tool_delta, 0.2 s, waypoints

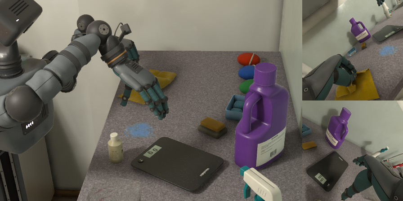R -49 665 1115, 0 100 0, 90 0 -44, 96, tips 15 -12 123, 21 106 124, 4 106 125, -13 107 122, -28 104 102. L -109 774 1542, 33 93 -16, -84 36 41, 0, tips 15 -43 122, 20 -56 125, 4 -51 124, -13 -49 122, -28 -51 109. Camera 879, -2 50 86, 100 5 0

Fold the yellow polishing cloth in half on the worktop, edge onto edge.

R500500500500500500500 L500530517503502504500t502493497i500507498m500500500r500499500l500499500
